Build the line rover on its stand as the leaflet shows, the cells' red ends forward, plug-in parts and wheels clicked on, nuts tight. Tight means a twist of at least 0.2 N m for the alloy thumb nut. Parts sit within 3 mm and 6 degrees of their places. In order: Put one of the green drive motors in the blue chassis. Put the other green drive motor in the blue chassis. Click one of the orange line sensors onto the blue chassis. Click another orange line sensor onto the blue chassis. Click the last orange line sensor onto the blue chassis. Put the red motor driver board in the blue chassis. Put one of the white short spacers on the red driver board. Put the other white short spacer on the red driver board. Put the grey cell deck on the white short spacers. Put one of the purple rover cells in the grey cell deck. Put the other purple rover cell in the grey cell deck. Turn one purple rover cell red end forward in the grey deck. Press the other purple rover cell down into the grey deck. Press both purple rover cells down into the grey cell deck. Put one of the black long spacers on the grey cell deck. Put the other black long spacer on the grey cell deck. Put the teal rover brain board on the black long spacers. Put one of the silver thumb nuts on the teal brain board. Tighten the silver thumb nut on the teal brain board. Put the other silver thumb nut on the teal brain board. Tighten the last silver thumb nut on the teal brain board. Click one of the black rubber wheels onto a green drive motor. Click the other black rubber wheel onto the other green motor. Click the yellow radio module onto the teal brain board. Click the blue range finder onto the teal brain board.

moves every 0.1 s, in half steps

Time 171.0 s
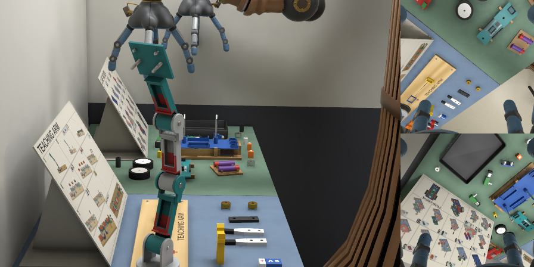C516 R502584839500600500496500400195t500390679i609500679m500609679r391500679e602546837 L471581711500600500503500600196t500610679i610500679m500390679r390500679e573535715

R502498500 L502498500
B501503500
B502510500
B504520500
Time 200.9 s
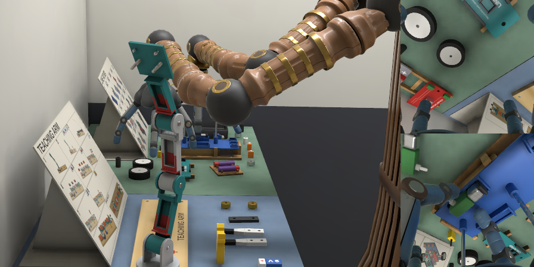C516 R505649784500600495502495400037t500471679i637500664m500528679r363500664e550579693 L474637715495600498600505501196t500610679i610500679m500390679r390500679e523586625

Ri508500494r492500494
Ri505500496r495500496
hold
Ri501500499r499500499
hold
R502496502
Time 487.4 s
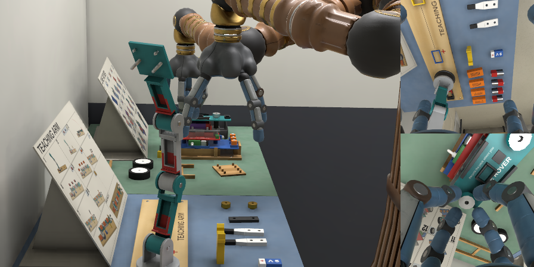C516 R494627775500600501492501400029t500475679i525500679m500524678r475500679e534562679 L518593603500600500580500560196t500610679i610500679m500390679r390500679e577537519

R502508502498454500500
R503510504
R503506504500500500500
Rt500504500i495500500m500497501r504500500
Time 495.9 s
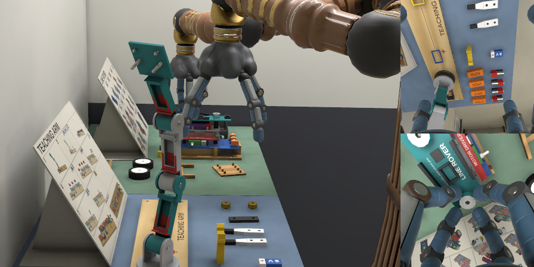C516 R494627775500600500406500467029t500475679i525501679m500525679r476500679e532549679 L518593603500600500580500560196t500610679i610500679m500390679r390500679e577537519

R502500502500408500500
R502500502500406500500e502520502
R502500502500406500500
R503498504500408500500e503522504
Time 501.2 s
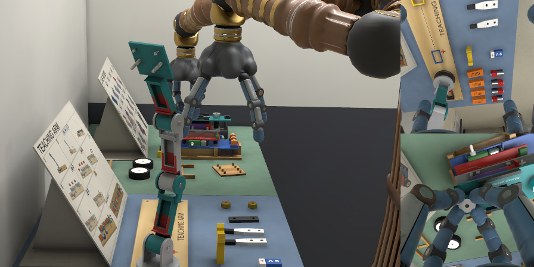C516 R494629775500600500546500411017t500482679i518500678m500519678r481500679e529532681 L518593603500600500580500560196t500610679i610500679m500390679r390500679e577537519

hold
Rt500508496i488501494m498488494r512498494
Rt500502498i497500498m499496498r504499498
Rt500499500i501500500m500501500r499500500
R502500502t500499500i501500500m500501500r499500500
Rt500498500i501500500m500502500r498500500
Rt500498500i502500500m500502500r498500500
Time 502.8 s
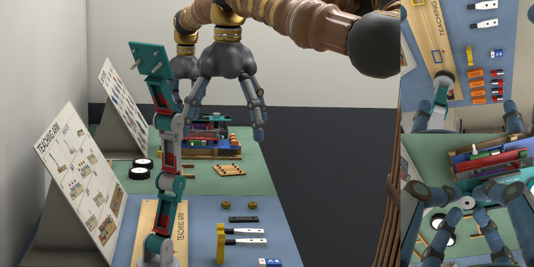C516 R494627775500600500559500419029t500476679i524500679m500525679r476500679e529531681 L518593603500600500580500560196t500610679i610500679m500390679r390500679e577537519

R502500502500410500500
R500500502500408500500e500508500
R502500502500408500500
R502498502500408500500i501500500e500508500
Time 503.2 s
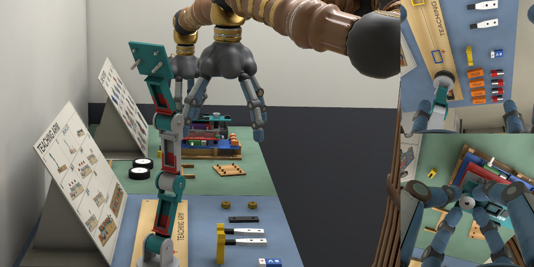C516 R494627775500600500597500477029t500476679i524500679m500525679r476500679e529533681 L518593603500600500580500560196t500610679i610500679m500390679r390500679e577537519

R502498502500408502500
R502500502500408502500e503510495
R503502504500408500500
R503498504500408500500e498510502
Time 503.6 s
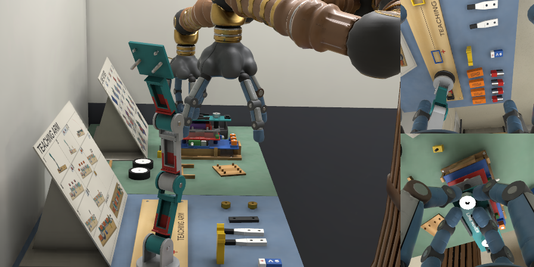C516 R494627775500600500589500546029t500476679i525500679m500525679r476500679e530535680 L518593603500600500580500560196t500610679i610500679m500390679r390500679e577537519

R502498502500408500500
R502498502500408500500e500506500
R502500502500408500500
R502500502500410500500
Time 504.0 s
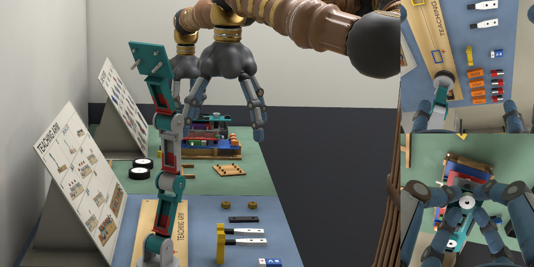C516 R494627775500600500537500593029t500476679i525500679m500525679r476500679e530536680 L518593603500600500580500560196t500610679i610500679m500390679r390500679e577537519

R502500502500410500500e499512504
R503500504500408500500
R503500504500408500500e500510500
R502502502500408500500
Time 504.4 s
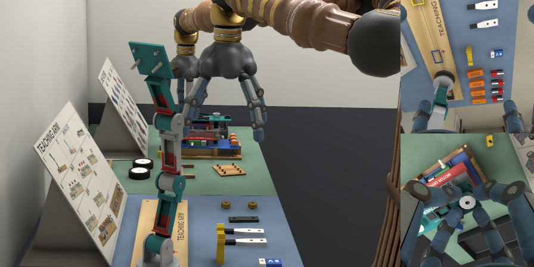C516 R494627775500600500467500594029t500476679i525500679m500525679r476500679e530539679 L518593603500600500580500560196t500610679i610500679m500390679r390500679e577537519

R500498502500408500500e500512500
R502498502500408500500
R503500504500408498500e500512500
R503500504500408500500
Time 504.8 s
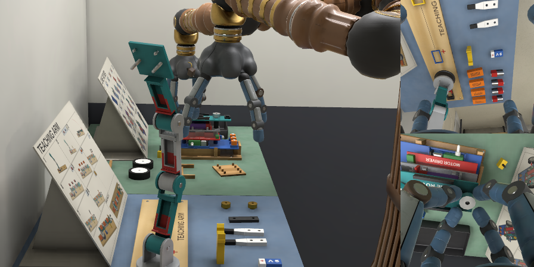C516 R494627775500600500413500550029t500476679i525500679m500525679r476500679e531541679 L518593603500600500580500560196t500610679i610500679m500390679r390500679e577537519

R502498502500408500500
R502498502500408500500e502514500
R502500502500408500500
R502500502500408500500
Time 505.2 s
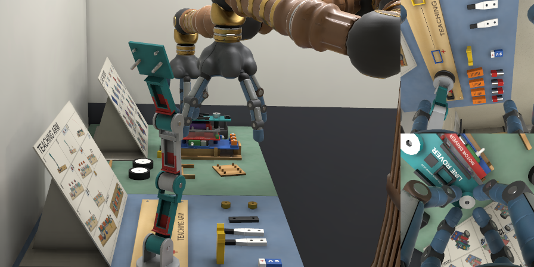C516 R494627775500600500402500480029t500476679i525500679m500525679r476500679e531545679 L518593603500600500580500560196t500610679i610500679m500390679r390500679e577537519

R502500502500408500500e502516500
R502500502500408500500
R502500502500410500500e502520502
R502502502500420500500
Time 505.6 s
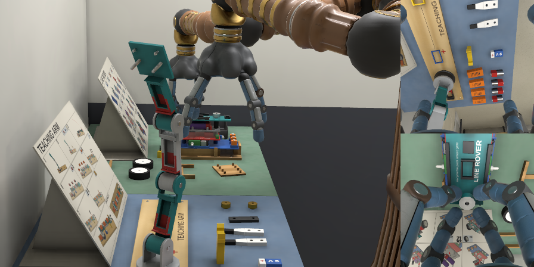C516 R494627775500600500438500421029t500476679i525500679m500525679r476500679e532549679 L518593603500600500580500560196t500610679i610500679m500390679r390500679e577537519

R500506502500456500500
R503510504500488500500
hold
Rt500504500i496500500m500497500r504500500
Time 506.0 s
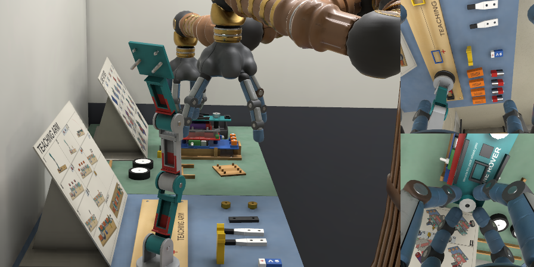C516 R494629775500600500455500410029t500476679i525500679m500525679r476500679e532552679 L518593603500600500580500560196t500610679i610500679m500390679r390500679e577537519

Rt500505500i495500500m500496500r505500500
Rt500505500i495500500m500496500r506500500
R502500502t500505500i495500500m500495500r506500500
Rt500501500i495500500m500495500r501500499
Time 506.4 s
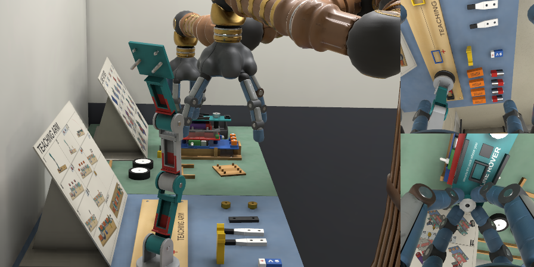C516 R494629775500600500455500411021t500481679i520500679m500521679r480500680e532551679 L518593603500600500580500560196t500610679i610500679m500390679r390500679e577537519

Rt500502499i498500499m500498499r503500498
Rt500506496i491500495m500492495r510500494
Rt500510494i487500492m500488492r516500492
R502500502500512500500t500509495m500488493e498492500
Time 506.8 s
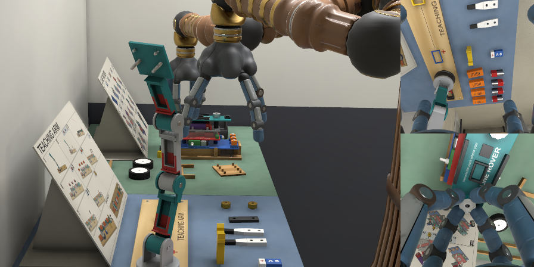C516 R494629775500600500454500411018t500482678i519500679m501520678r481500679e532552679 L518593603500600500580500560196t500610679i610500679m500390679r390500679e577537519

R502498502500548500500r514500493
R502498502500582500500e496480501
R502498502500594500500t500509495i487501492m499487493r515499492
R502500502498596500500t500511495i484501491m499484492r518499491e496482501
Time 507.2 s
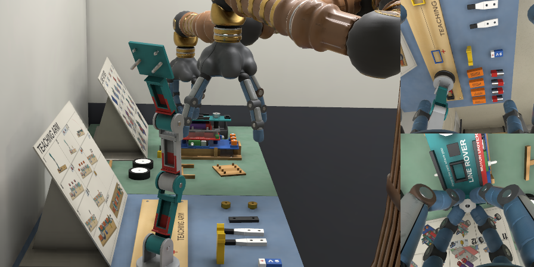C516 R494629775500600500411500454018t500482678i519500678m501520678r481500679e531548679 L518593603500600500580500560196t500610679i610500679m500390679r390500679e577537519

R502500502498596500500t500511494i483501490m499484491r518499490
R500498502500594500500e495482505
R500498502500594500500t500511494r518499490
R502500502500592500500e496484503
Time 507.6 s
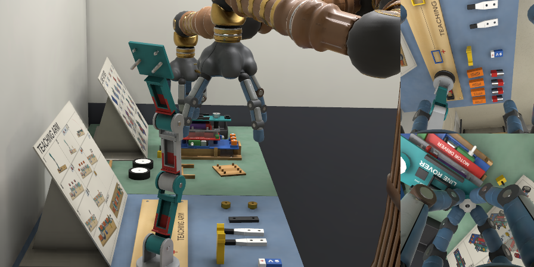C516 R494629775500600500403500525017t500482678i519500678m501519678r482500679e531544679 L518593603500600500580500560196t500610679i610500679m500390679r390500679e577537519

R503500504500590500500
R501500504500592502500e498486500
R500500502500570502500
R502498502498532500500
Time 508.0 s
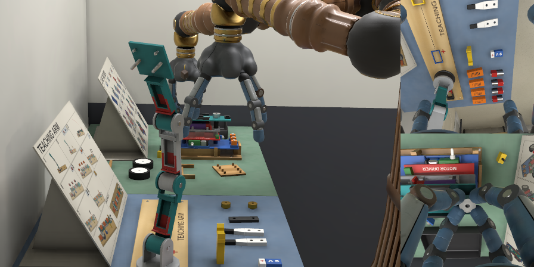C516 R494629775500600500432500573017t500482678i519500678m501519678r481500679e530541679 L518593603500600500580500560196t500610679i610500679m500390679r390500679e577537519

hold
R503500504500500500500t500510495i486500493m499487493r516499492
Rt500508496i489500494m498489495r513499493
R502500502500522502500
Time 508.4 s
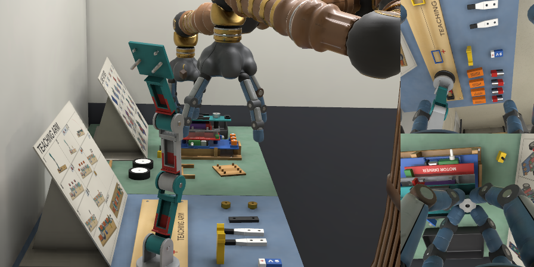C516 R494629775500600500435500576018t500482679i519499678m501520678r481500679e530540680 L518593603500600500580500560196t500610679i610500679m500390679r390500679e577537519

R502500502500560500500
R501500504500586500500t500509495i487501493m499488493e497490505
R501500504500594500500t500510494i485501492m499486492r516499491
R502500502500596500500t500511494i484501491m498485491r517499490e497488505
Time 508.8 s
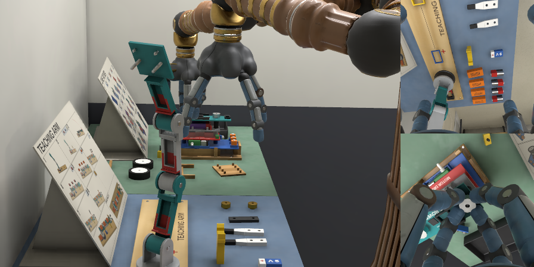C516 R494629775501600500494500600017t500482678i519499678m501519678r482500679e530539680 L518593603500600500580500560196t500610679i610500679m500390679r390500679e577536519

R502500502500596502500t500512494i483501491m498484492r518499490
R502500502500572502500m498484491
R502498502500534500500
Rt500510495i485502492m497487493r515498492
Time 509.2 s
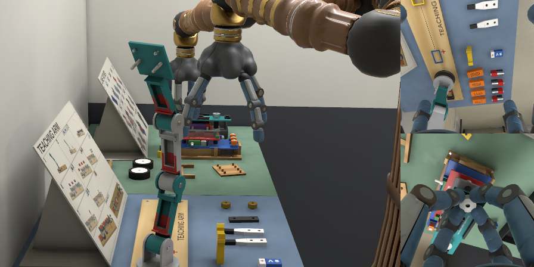C516 R494629775500600500536500593017t500482679i519499678m501519678r482501679e530537680 L518593603500600500580500560196t500610679i610500679m500390679r390500679e577536519

R503500504t500509495i487502493m497488494r513497493
Rt500510495i485502492m497486493r515497492
R503500504500522500500t500512493i483502490m497484491r518497490
R503500504500560500500
R502500502500586500500e497488505
